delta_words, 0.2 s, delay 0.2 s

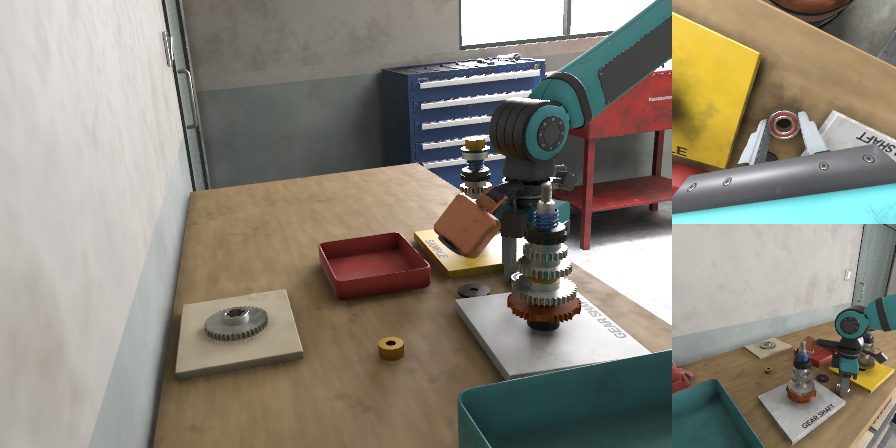R 255 388 845, 0 100 0, 71 0 -70, 40. Camera 402, -3 32 95, 100 8 0

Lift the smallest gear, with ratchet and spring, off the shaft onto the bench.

R down 1 open 17
